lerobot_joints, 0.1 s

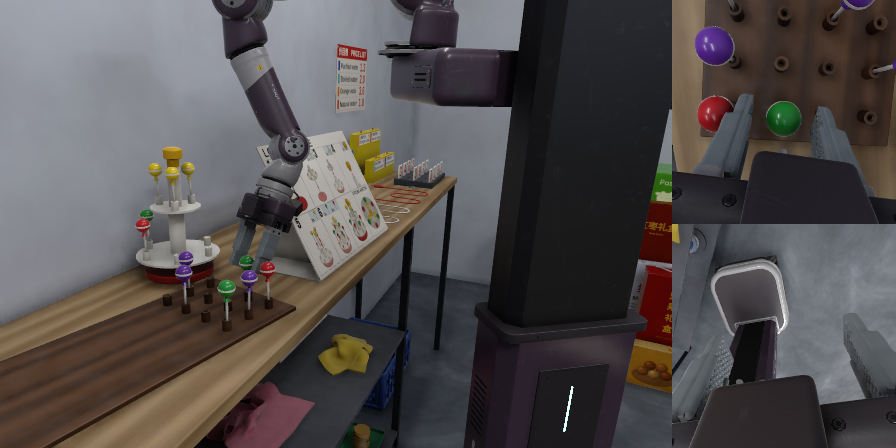R joints 13 27 7 135 0 11 -13, 329 -248 323, 0 0 -100, 0 -100 0, 94. L joints 67 73 27 105 35 -45 30, 80 475 79, -29 37 -88, 80 60 -1, 50. Torso joints 980. Base. Camera -769 512 401, 93 -22 -28, -22 -98 3
{"right_j1.pos": 12.8, "right_j2.pos": 27.3, "right_j3.pos": 7.1, "right_j4.pos": 134.9, "right_j5.pos": 0.1, "right_j6.pos": 10.8, "right_j7.pos": -12.8, "right_grip.pos": 100, "left_j1.pos": 67.4, "left_j2.pos": 73.1, "left_j3.pos": 27.2, "left_j4.pos": 104.5, "left_j5.pos": 35.3, "left_j6.pos": -45.1, "left_j7.pos": 29.9, "left_grip.pos": 53, "t1.pos": 979.9, "forward.pos": 0.0, "left.pos": 0.0, "turn_left.pos": 0.0}

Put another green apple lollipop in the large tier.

{"right_j1.pos": 12.7, "right_j2.pos": 27.3, "right_j3.pos": 7.1, "right_j4.pos": 134.9, "right_j5.pos": 0.0, "right_j6.pos": 10.8, "right_j7.pos": -12.8, "right_grip.pos": 100, "left_j1.pos": 67.2, "left_j2.pos": 73.1, "left_j3.pos": 27.1, "left_j4.pos": 104.5, "left_j5.pos": 35.7, "left_j6.pos": -44.9, "left_j7.pos": 29.9, "left_grip.pos": 11, "t1.pos": 979.9, "forward.pos": 0.0, "left.pos": 0.0, "turn_left.pos": 0.0}
